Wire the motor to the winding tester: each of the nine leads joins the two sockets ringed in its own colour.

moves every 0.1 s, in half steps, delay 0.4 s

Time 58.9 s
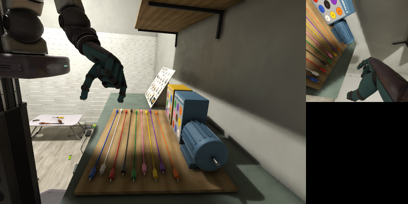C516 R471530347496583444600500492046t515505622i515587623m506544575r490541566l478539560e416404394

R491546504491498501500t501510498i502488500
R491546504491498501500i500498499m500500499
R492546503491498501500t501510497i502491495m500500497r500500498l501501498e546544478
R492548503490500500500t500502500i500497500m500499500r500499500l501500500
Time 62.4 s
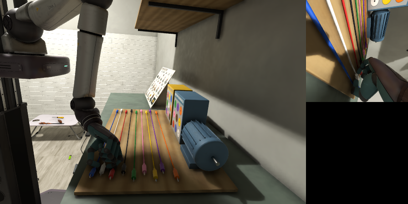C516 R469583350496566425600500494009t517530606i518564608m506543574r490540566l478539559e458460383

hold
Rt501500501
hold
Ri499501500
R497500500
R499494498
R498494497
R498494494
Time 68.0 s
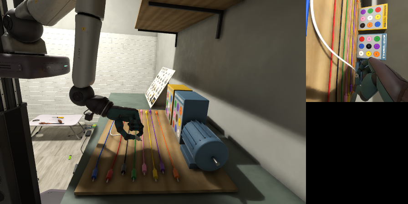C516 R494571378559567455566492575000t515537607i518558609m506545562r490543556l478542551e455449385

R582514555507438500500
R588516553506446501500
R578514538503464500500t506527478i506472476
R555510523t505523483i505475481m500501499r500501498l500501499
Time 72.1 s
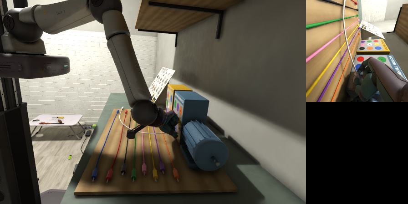C516 R530576399572568514495486599000t517536606i518558610m506545563r490544556l478542551e462467392

R487500499t500494501i499507499m500499503r500498502l501499502
R474500498t500495500i499505498m500499506r500499504l500499503
R464500498t501499499i500502498r500498504l501498506
R463500499i500499499m500500506r500497504l500499503
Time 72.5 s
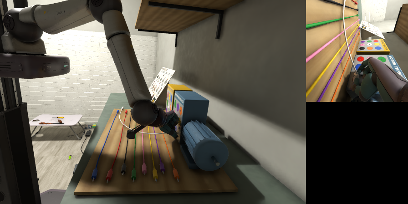C516 R531576399572568514495486599004t517534606i518560610m506545563r490544556l478542551e462467392

R473500499m500500506r500497504
R486500500r500499504l500500502
hold
Rr500500502
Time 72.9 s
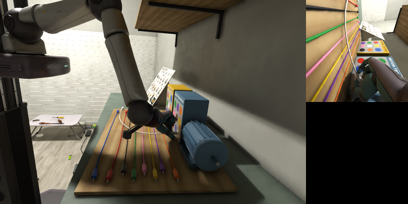C516 R526576399572568514495486599009t517530606i518564608m506544569r490541560l478540556e462465391

Rm500500501r500500502l501500502
hold
hold
Rt500504501i501495500l500499501
hold
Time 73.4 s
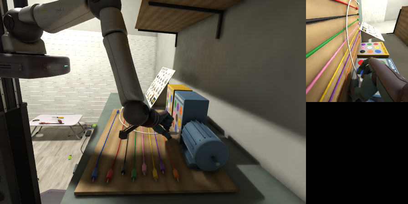C516 R524576399572568514495486599008t518531606i518564608m507543574r490540566l479540559e462464391

Rt500504500i501495499
Ri501495500
Rt500502500i500495500
Ri500495500
Rt500496500i500495499
Rt500500499i500498499
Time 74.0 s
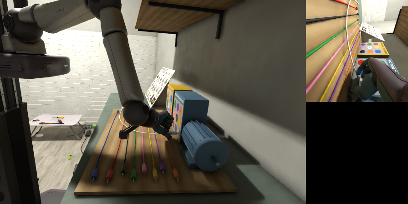C516 R524576399572568514495486599000t518535606i519558608m507543574r490540566l478539560e462464391

Rt500505497i501495497m500500497r500501498l501501498
Ri501495497r500500497
Rt500503499i500497498m500500497l501500497
R503498500t501503499i501497498m500500497r500500497l500500498
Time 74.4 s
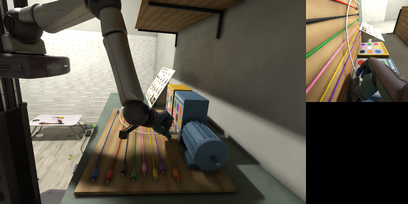C516 R524576399572568514495486599000t518534607i519554608m507543574r490540566l478539560e462464391

R507496503i501496498m500500497r500500497l500500498
R511496502m500500497r500500497l500500498
R514494502t500504499m500500497r500500497l500501498
R517494503t500505498i501495497m500500497l501501498
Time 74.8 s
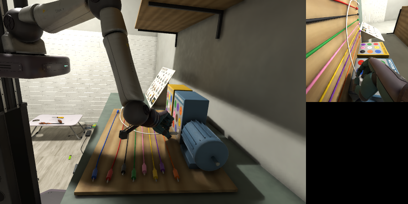C516 R524576399572568514495486599000t517536606i519553608m507544571r490540563l479540557e462464391

R519494503i501494497m500500497r500501498l500501498
Rt500506498i501493497m500500497r500501498l500501498
Rt499507498l500500498
R516494501m500501498r500501498l500501498
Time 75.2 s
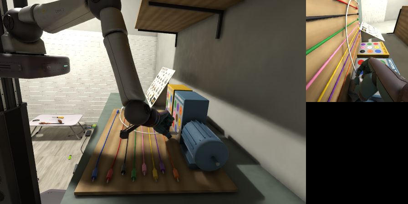C516 R525576399572568514495486599000t519537605i520553607m507544567r490540559l479540554e462465391

hold
Rr499501499
hold
R506496501t499504499i500496498m500500502r500500501l501499501
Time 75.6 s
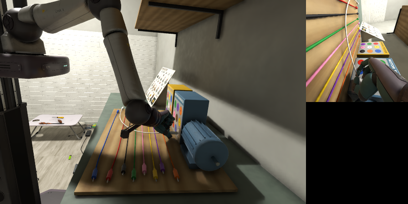C516 R526576399572568514495486599000t519537605i520553607m507544564r490541557l478541552e462465391

R500498500500500500500t499498501i499503500m500500506r500499504l501498505
R497498500t499494502i499510501m499499510r500499508
R496496501t499492502i499511501r500499507
R494492502t498492502i498510501m500500505
R490486500i498504500m500500502r500500502l500500502
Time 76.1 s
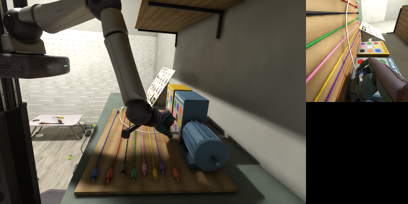C516 R526576399572568513495486599000t519537605i520554607m507544565r490541558l479541552e462465391

R474476491t500499500i499500500r500500502
R454464479500502500500t500501500
R437462461497520500500l500500502
R429466447497542500500
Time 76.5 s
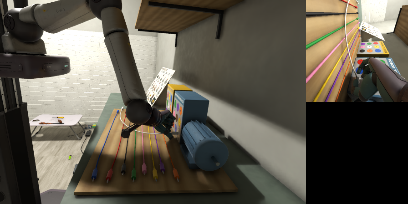C516 R525575399572568514495486599011t517528607i518565608m506544574r490540565l479540557e462463392

R431476443497558500500
R440484445496564501500l500499501
R447490449496564501500
R451492451494566502500
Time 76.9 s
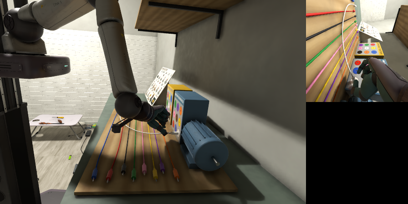C516 R516569393573568505506487599010t517529607i518564608m506544574r490540566l478540559e458454389

R455494453494566502500l501500500
R456496455494566502500
R459498455496566501500
R460498457497566502500
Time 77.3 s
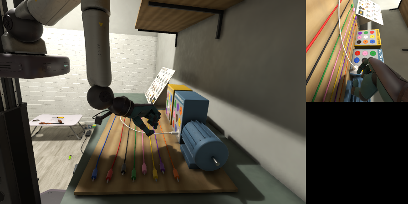C516 R506567382569568475544489589009t517530607i518564608m506544574r490540566l478539560e454446386

R462500456495566503500
R462498456495566503500
R462500453495566503500
R462500453498566504500
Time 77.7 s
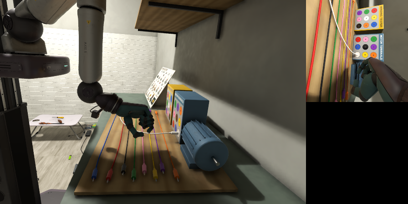C516 R498567372549568446579492561009t517530607i518564608m506544574r490540566l479539560e454444388

R461502451498566504500
R460502450498566504500
R460506445498566504500
R457508442498566504500e506508513
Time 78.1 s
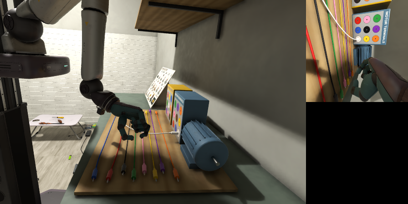C516 R491567364525568431595495530009t517530607i518564608m506544574r490540566l479539560e455443393

R453516433499564506500e505518494
R449524426499558506500e507524485
R457532435500542503500e508534477
R474536455
